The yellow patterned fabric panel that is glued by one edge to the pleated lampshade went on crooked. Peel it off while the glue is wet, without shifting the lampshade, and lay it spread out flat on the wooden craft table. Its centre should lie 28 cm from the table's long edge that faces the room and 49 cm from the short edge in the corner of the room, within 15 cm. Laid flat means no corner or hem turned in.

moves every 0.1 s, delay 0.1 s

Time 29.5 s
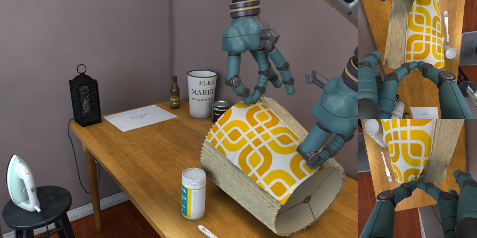C523 R590594420495594535588488546000t500486730i537624732m500508731r463625732e495469359 L558573477514599495411511455000t500512732i537373731m500491736r463359725e434471471

Lt500475488i500497498m500540479r500494496
Rt500496502i500511495m500506503r500510495 Lt500473487i500510506m500542477r500501501
Rt500501502i500540474m500501503r500539475 Lt500473487i500511507r500503502
Lt500488494i500511506m500519490r500505504
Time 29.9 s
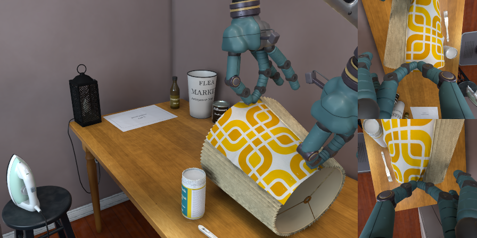C523 R590594420495594535588488546000t500486730i537626732m500508732r463626731e495469359 L558573477514599495411511455000t500512731i537358723m500491735r463351719e434471471

Rt500504500m500498501 Lt500492496i500511506m500514493r500511507
Rt500506500m500495500 Lt500494496i500511506m500511494r500511507
Li500512505m500511494r500513508
Rt500507499m500494499 Lt500498498i500512505m500505497r500506503
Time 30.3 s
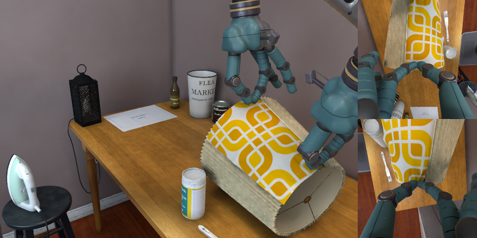C523 R590594420495594535588488546000t500486733i537663707m500510735r463663707e495469359 L558573477514599495411511455000t500513731i537372731m500490735r463364728e434471471

Rt500511495i500497502m500485493r500497502 Lt500500499i500505502m500501499r500493496
Rt500520490i500490508m500470485r500491507 Li500492496r500484490
Rt500529485i500490508m500458476r500490508 Lt500500499i500483492r500479487
Ri500490508r500490508 Li500481491r500483489
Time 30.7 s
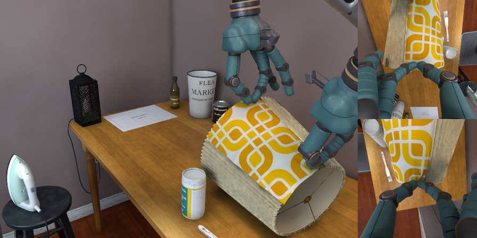C523 R590594420495594535588488546000t500488733i537660710m500510735r463660710e495469359 L558573477514599495411511455000t500514731i537379734m500489735r463366730e434471471

Rt500527486i500490507r500490507 Li500485492r500487491
Ri500489507r500489507 Li500491495r500492494
Ri500489507r500489507 Li500494496
Ri500489507r500489507 Lt500498500r500497497
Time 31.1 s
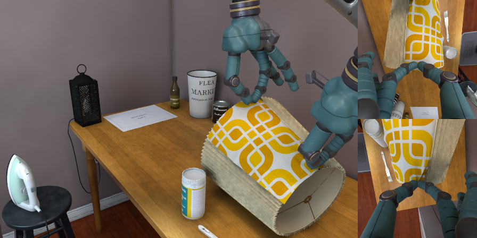C523 R590594420494594535588488546000t500489732i537647719m500509735r463647719e495469359 L558573477515599495411511455000t500515730i537359724m500489734r463350719e434471471

Ri500489506r500489506 Li500497498r500497497
Ri500489506r500489506
Ri500489505r500489506 Lr500494495
Ri500492504r500491505
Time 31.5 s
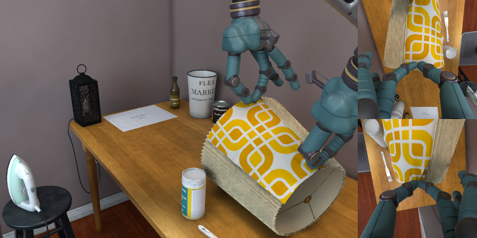C523 R590594420495594535588488546000t500489732i537632728m500509735r463632728e495469359 L558573477514599495411511455000t500514731i537355721m500489734r463354722e434471471

Ri500494503
hold
Rr500498501
Ri500499501
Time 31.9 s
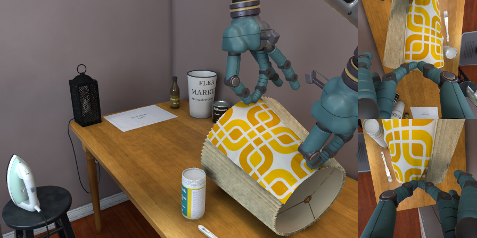C523 R590594420495594535588488546000t500489732i537625732m500509735r463624732e495469359 L558573477514599495411511455000t500514731i537355721m500489734r463354722e434471471

Rr500499500 Lm500503499
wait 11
L498496500
L498494500
L498493500
Lt500498500
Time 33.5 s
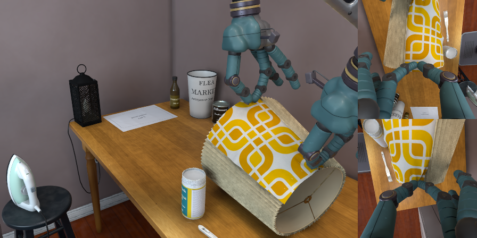C523 R590594420495594535588488546000t500489732i537624732m500509735r463624732e495469359 L558573477515599495411511455000t500514731i537355721m500489734r463354722e434471471

hold
L497499500
Lt500498499
hold
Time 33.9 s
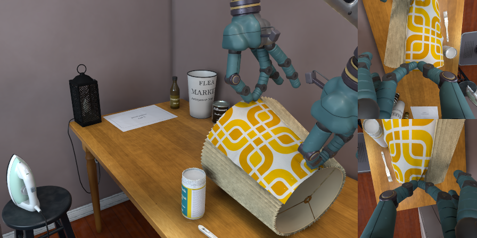C523 R590594420495594535588488546000t500489732i537624732m500509735r463624732e495469359 L558572477514599495411511455000t500514731i537355721m500489735r463354722e434471471

hold
hold
hold
hold
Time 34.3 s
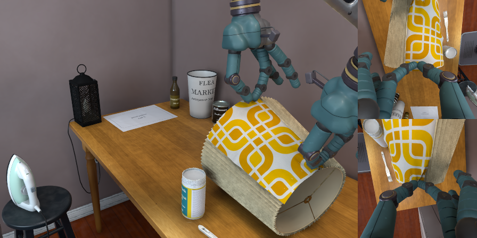C523 R590594420495594535588488546000t500489732i537624732m500509735r463624732e495469359 L558572477514599495411511455000t500514731i537355721m500489735r463354722e434470471

hold
hold
hold
hold
hold
hold
hold
hold
hold
hold
hold
hold
Lt500499499
hold
hold
hold
hold
hold
hold
hold
hold
hold
hold
hold
hold
hold
hold
hold
Lt500498500
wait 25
Lt500499499
hold
hold
hold
hold
hold
hold
hold
hold
hold
hold
hold
hold
hold
Lt500498500
hold
hold
Lt500498499
hold
hold
R498497500 L497496500
R498496500 L497494500r500493495
R498495500 L496493499t500505500i500495496m500496500
L495495498500500499500t500515501i500486490m500485501r500485488
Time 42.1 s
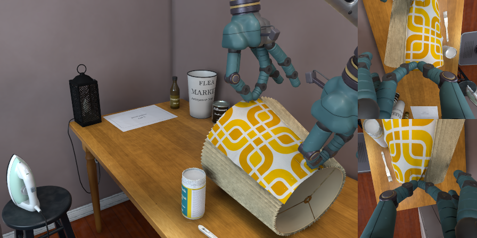C523 R590594420495594535588488546000t500489732i537624732m500509735r463624732e495469359 L558571477515599495411511455000t500514731i537355721m500489735r463352720e433470471

R498495501 L494496498501500498500t500522501i500483487m500478501
R498495501 L494496498i500486489m500482500r500489490
R498494500 L494495498501500499500t500510500r500494494
R498495500 L493495497501501499500r500494494
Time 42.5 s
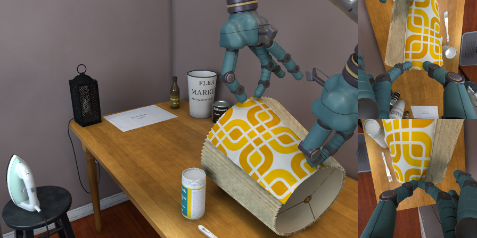C523 R590592420495594535588488546000t500489732i537624732m500509735r463624732e494468359 L556570476517599496411513456038t500534732i537337708m500468735r463341711e430464472

R498494500 L494495498501501498500m500499500
R498493501 L494496498m500501500r500494494
R498493500 L494496499500500499500t500499500r500494494
R498494500 L494496499500500499500
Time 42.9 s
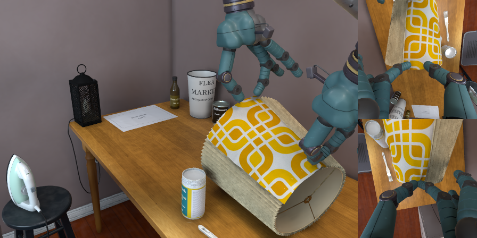C523 R590591420495594535588488545000t500489732i537624732m500509735r463624732e494467359 L555569475519598497411516456039t500535732i537337707m500468735r463342712e428460472

R498495500 L496497499r500493494
Rt500499499i500517491m500500499r500517491 Lt500499500m500501500
Ri500526485m500501499r500527485 L498498500
Rt500498499i500529482m500501499r500529482
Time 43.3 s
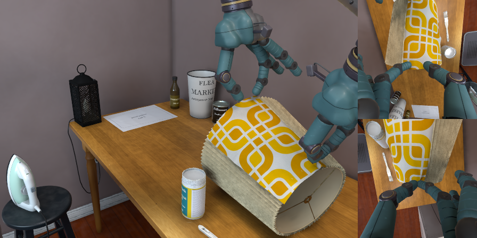C523 R590590420495594535588488546000t500487733i537633728m500511735r463632728e494467359 L554568475519598498411516456037t500534732i537337707m500469735r463337708e427458473

Rt500505497i500508495m500492496r500508495
Rt500503498i500493505m500494498r500493505
R499498500t500497499i500495504m500502499r500495504
R500499501t500484500i500509494m500515500r500509494
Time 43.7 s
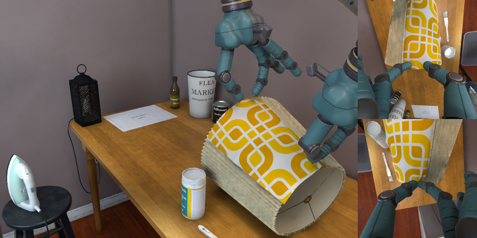C523 R590590420495594535588488546000t500487731i537645721m500511735r463645721e494467359 L554569475519598497411516456037t500534732i537337707m500469735r463336707e427458473

R501500502499500501500t500480500i500519485m500523500r500519486
R501500502t500480501i500517487r500517487
R501499502500501501500
R501499501500501501500t500494500
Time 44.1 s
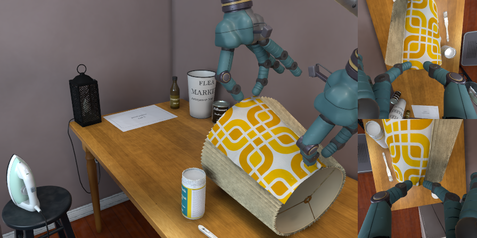C523 R591591420493594534588490546036t500467732i537662708m500532734r463663708e495469360 L554569475519598497411516456037t500534732i537337707m500469735r463336707e427458473

R501499501m500501500
R501500501
R501499501499501500500
R501499501499501501500t500501500m500499500
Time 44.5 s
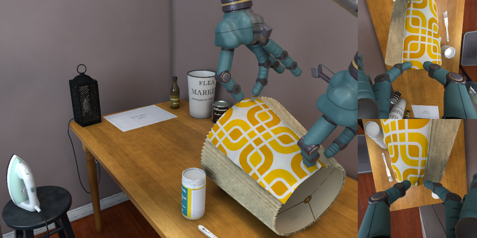C523 R592591421492594534589491545042t500464732i537665706m500534735r463663708e496472361 L554569475519598497411516456037t500534732i537337707m500469735r463336707e427458473

R500501503499499502500
R498504502498498503500
R497505502
R496504502500500500500
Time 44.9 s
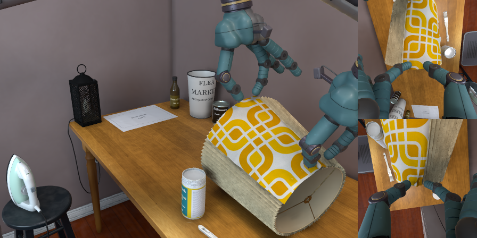C523 R593593422489594532589495546040t500464732i537664706m500533735r463663708e498478364 L554569475519598497411516456037t500534732i537337707m500469735r463336707e427458473

R496502501
R496501500
R497500500500500498500
R497500501
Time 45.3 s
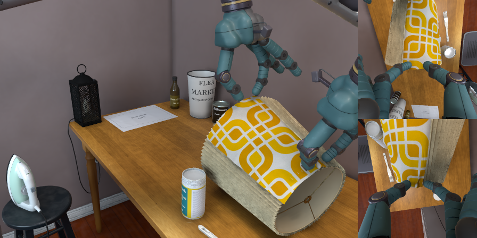C523 R592595422489594532589495546040t500465732i537664706m500533735r463663708e498479364 L554568475519598497411516456037t500534732i537337707m500469735r463336707e427458473

R496499500
R494499499501500499500
R493499497
R492498496501499498500
